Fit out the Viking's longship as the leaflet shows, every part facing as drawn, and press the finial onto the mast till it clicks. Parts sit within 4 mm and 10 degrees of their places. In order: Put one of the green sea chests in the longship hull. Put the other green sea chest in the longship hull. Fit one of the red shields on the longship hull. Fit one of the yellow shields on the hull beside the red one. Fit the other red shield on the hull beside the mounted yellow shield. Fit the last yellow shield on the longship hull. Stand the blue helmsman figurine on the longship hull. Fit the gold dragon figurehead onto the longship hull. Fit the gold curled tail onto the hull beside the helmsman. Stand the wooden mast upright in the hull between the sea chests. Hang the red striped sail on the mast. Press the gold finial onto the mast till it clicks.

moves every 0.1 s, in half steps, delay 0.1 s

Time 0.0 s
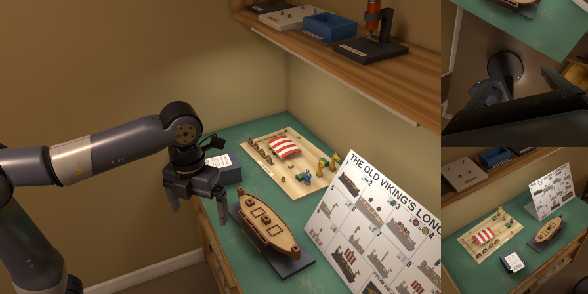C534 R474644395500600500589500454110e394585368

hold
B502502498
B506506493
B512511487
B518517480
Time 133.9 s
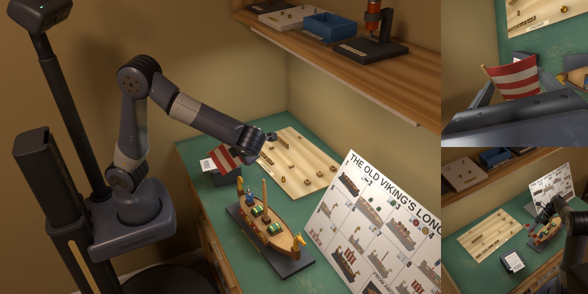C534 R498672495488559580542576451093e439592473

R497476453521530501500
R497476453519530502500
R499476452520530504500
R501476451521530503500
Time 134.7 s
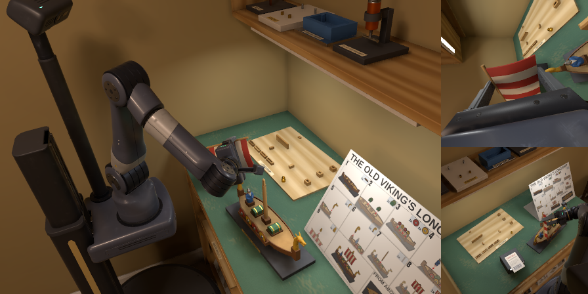C534 R499661473526532591518591463093e432592463

R507476450521530501500
R504476449521530501500
R506478448521530501500
R507480450521530501500
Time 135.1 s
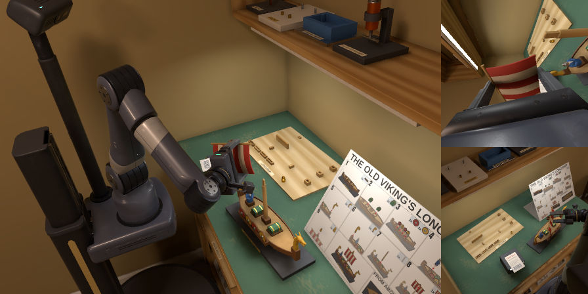C534 R501656462546518587510596475093e430592459

R508484452521532503500
R508486456521530503500
R508490461521530501500
R509494463519530502500
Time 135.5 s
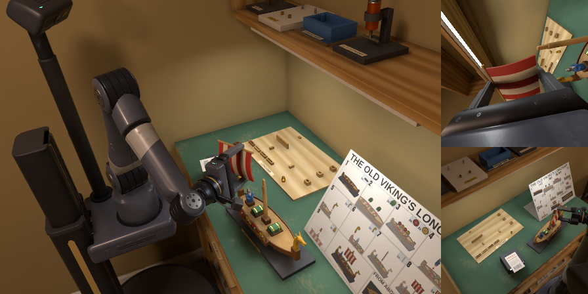C534 R503653452565506576503599489093e427592457

R510498460519530502500
R511508459517526503500
R520540464512516501500
R529574473
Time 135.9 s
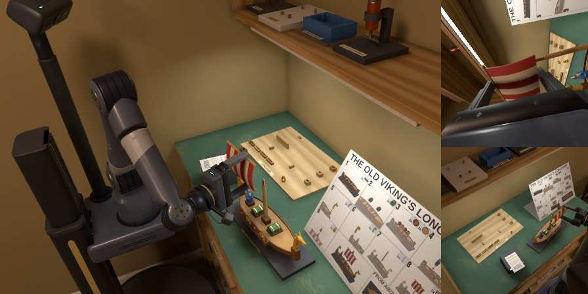C534 R506657444578499563501600501093e429594452

R534588488
R534582501
R535556512
R533528518
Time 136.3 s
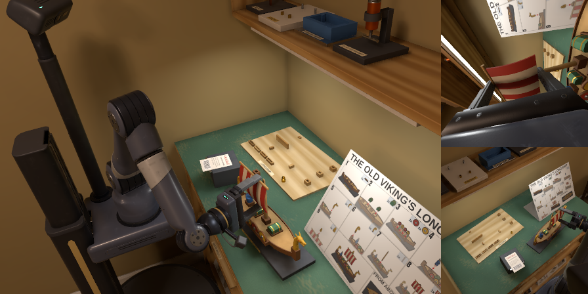C534 R514673443578498563501600501093e440604441

R522510514
hold
hold
hold
hold
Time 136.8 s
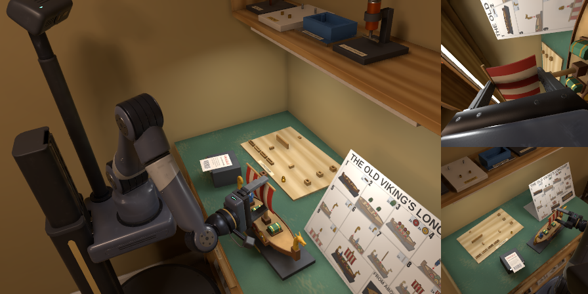C534 R517675444578499563501600501093e442604442

hold
R499500503
hold
R499500503
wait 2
R498506501499498503500
R497512499
R499514498501500502500
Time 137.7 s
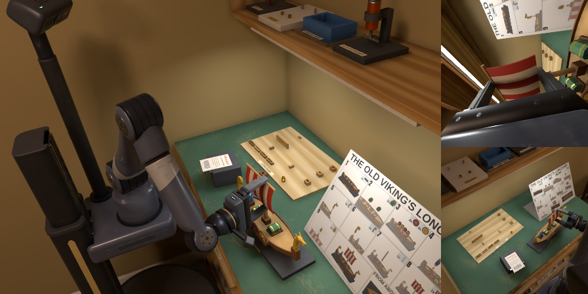C534 R517676445577499563500600501093e442605442

R500510500
R499508503
R499508503
hold
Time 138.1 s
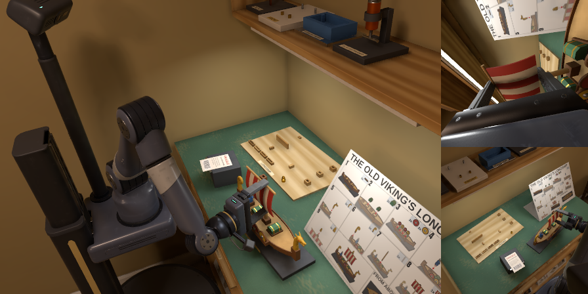C534 R516678445577500563499600501093e443606440

hold
hold
R500508500
R498518501
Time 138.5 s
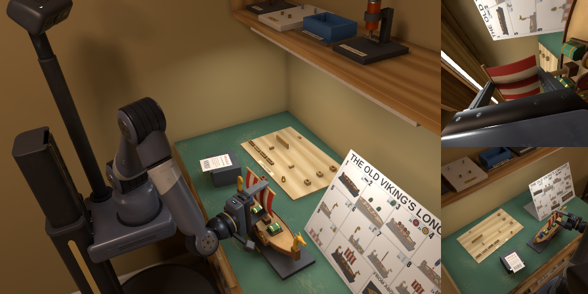C534 R516679445577500563499600501093e444607439

R498522501
R498518501
R500510500
R500504500498500501518
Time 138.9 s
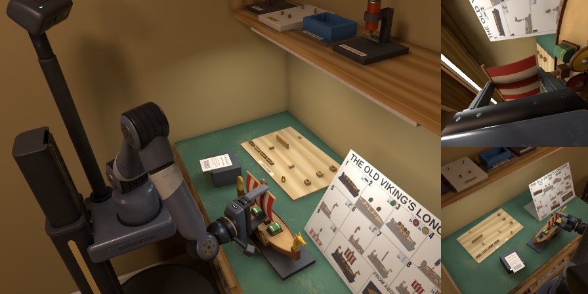C534 R516683445577500563500600501093e445609437

hold
hold
R499498503
hold
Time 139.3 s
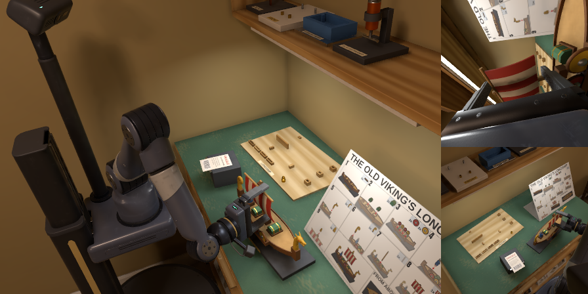C534 R516684444577500563499600500110e445609437

hold
hold
R486500489
R472496478
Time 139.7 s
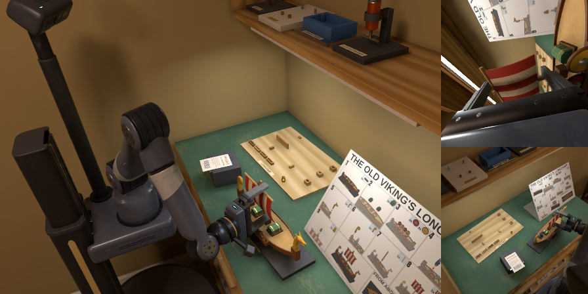C534 R515684444577501563499600500110e444609437

R464484475
R467468482
R472438491
R474412501
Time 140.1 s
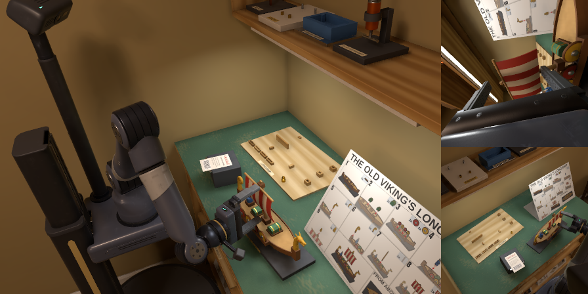C534 R508676439577501563499600500110e437604439

R475402512
R476404518500498500495
R478426533495496498500
R481450544486492498500
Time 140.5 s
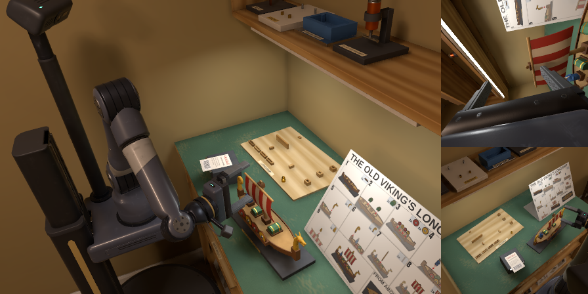C534 R503657443577502564499600498105e427593453

R486476545479488497495
R489492541472484498500
R491502542470482497495
R493506546468480498500
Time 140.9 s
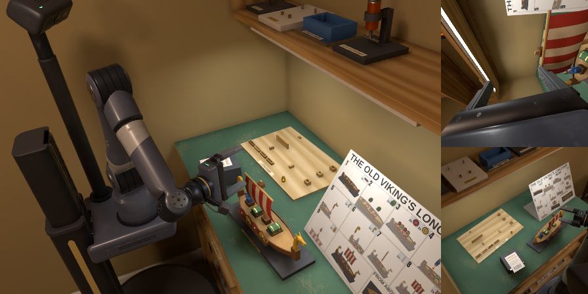C534 R500654453569513571503598479095e423590462

R492510548469482499495
R491514551468482498500
R494518552470482497495
R496520553471482499500
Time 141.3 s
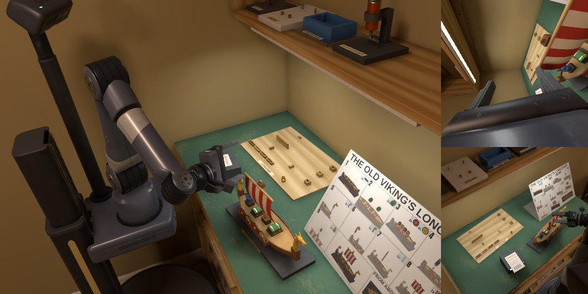C534 R499657462561527574508591460086e420588468

R499520554469482499495
R503520552468482498500
R506520550468482498495
R511520550468482498500
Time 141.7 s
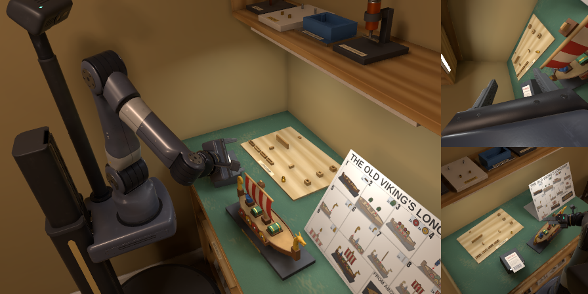C534 R499662475551546573518577439075e416586476

R514520549468484498495
R518520547468484498500
R523518547469482499495
R526518545471482499500
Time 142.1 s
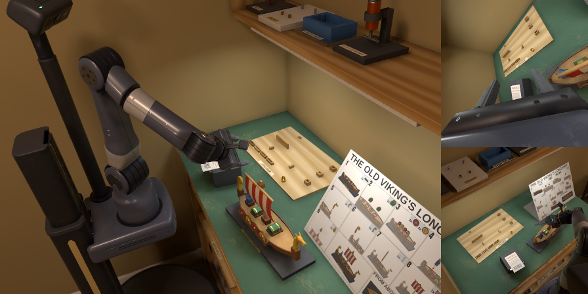C534 R503666486543562566528560425065e414586481

R530520543470482497495
R532518544468482498500
R536518543468484498495
R540518541470484497500
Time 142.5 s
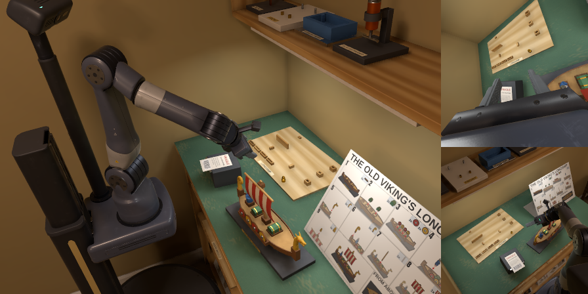C534 R509670495537574556538543418056e416586482

R542518542470482497495
R543518539470482497500
R541522536470484497495
R538524533469484499500
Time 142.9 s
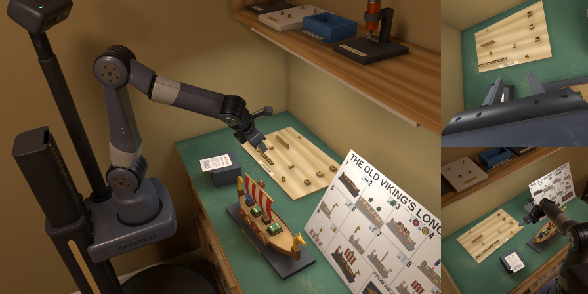C534 R518674504532585542550522416046e423587484

R534526528469482499495
R534532524471482496500
R538546524479488497495
R542562527488494499500
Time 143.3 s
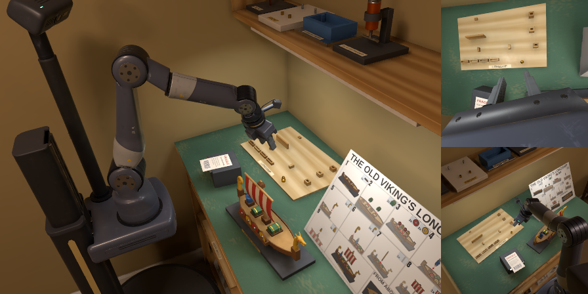C534 R527683511529592525561502421035e435590488

R538580519496498500495
R530592508
R525596501
R521594499
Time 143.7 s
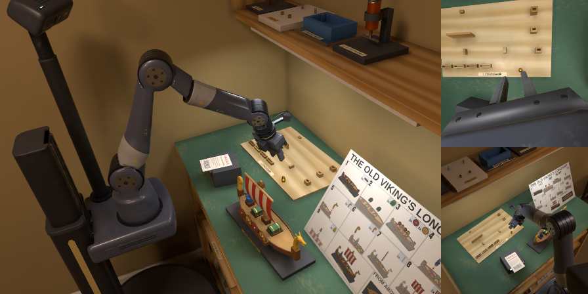C534 R535702514529593523562500422030e451597491

R515576495
R509554496
R503526496499500498497
R499506498499500498497
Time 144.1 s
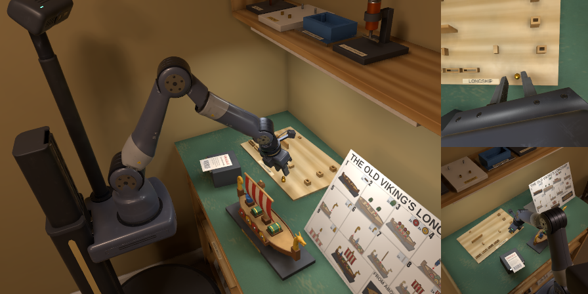C534 R537715514529593523562500422030e459602491

hold
hold
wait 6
R502516499
R504534500
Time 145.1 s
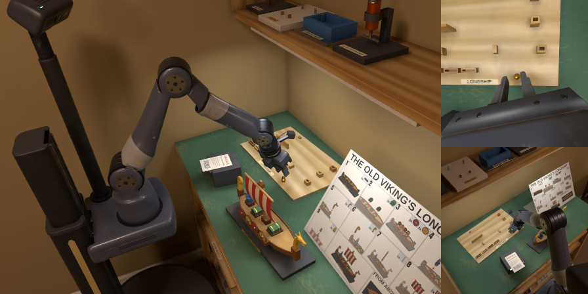C534 R537715514530593523562500422027e460603492

R504536500
R502528499
R499514498
hold
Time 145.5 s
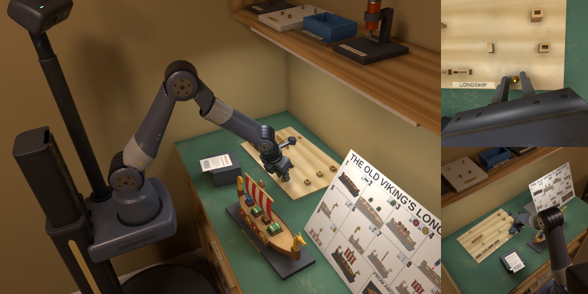C534 R538722514529593523562500422027e464606492

hold
R497498499500500500495
hold
R500500500500500500495
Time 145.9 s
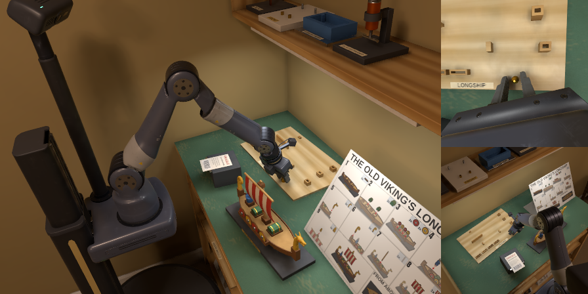C534 R538722514530593523562500422025e464606492

R500500500500500500495
R497498499500500500495
R497498499500500500495
hold
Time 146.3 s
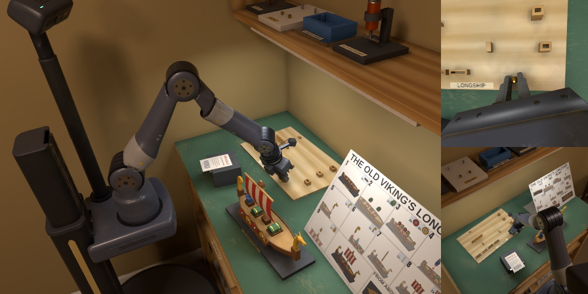C534 R538722514529593523562500422015e464606492

R500498500500500500495
hold
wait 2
R499482498
R499460498
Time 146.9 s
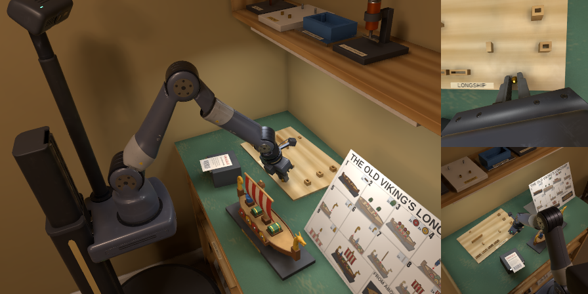C534 R538722514529593523562500422015e463605492

R498434496
R495414489
R485408469502502499500
R477414447502504499500
